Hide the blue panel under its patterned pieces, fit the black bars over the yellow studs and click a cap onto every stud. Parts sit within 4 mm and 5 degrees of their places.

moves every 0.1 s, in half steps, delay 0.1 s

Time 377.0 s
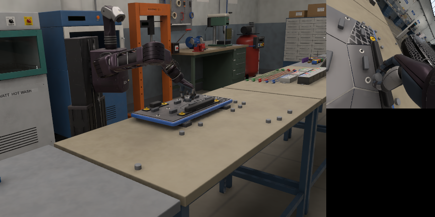C515 R527592641500600499599500517018t513522604i520553605m506552605r492534552l482534547e488526573

R498500501502500499500
hold
hold
hold
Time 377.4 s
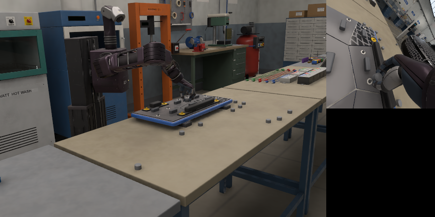C515 R527592641500600500599500517018t513522604i520553605m506552605r492534552l482534547e489526574

R501514502
R501528502
R501534502
R498530501
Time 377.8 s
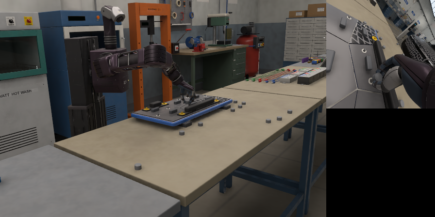C515 R527596641500600500599500517018t513522604i520553605m506552605r492534552l482534547e489528575

R498526501
R498522501
R500512503
hold
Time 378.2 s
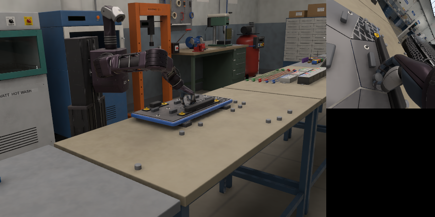C515 R527601641500600500599500517018t513522604i520553605m506552605r492534552l482534547e490533575

hold
Rt500504500i500498500m500499500
R498500501t500501500i500499500
Rt500499500i500501500m500501500
Rt500497500i500503500m500503500
Rt500495500i500505500m500505500
hold
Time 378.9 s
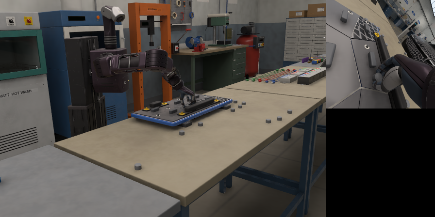C515 R527601641500600500599500517022t513520605i520555606m506554606r492534552l482534547e490533575

Rt500499500i500504500m500505500r500500502l500500501
hold
Rl500500501
Rt500501500l500500501
R500496503
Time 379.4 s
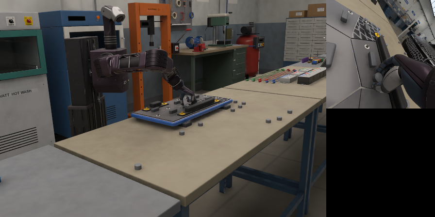C515 R527601641500600500599500517029t513518605i520559606m506560606r492534554l482534548e490533575

R500482503
R497468502t499506500i500494500m500495500r500499502l500499502e495470504
R497470502m500494500e493470497
R497482502t500506500i500494500m500494500e496488498
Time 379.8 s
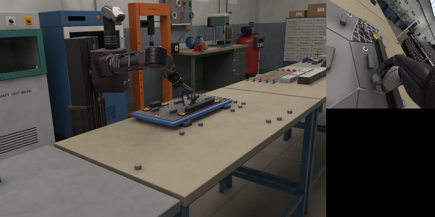C515 R527597641500600500599500517021t512522605i520555606m506556606r492534555l482533550e490529575

Rt500505500i500494500m500494500e498496497
R498498501t500505500i500494500m500494500
Rt500505500i500493500m500494500
R500500503t500506500i500493500m500494500
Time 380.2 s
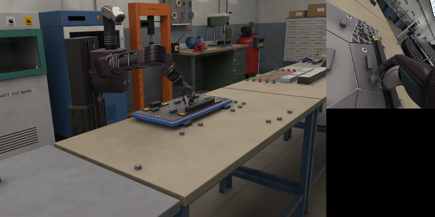C515 R527596641500600500599500517008t513528605i520548606m506549606r492533556l482533550e489528575

R500504503t500506500i500493500m500494500
R500506503t500506499m500494499
R498508501t500505499m500498499
R498508501t501511496i498495498m499494497r500500499l501500499
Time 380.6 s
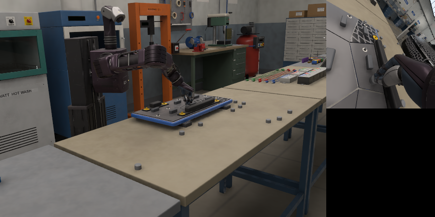C515 R527597641500600500599500517000t513533605i520541605m506543605r492533556l482533550e490529575

R498512501t502514495i498494498m499493497r500500497l501500498
R500518503t502514495
R501524502t504526486i497488494m499489493l501500498
R501530502t506536477i495483490m498484489r500500498l501500498
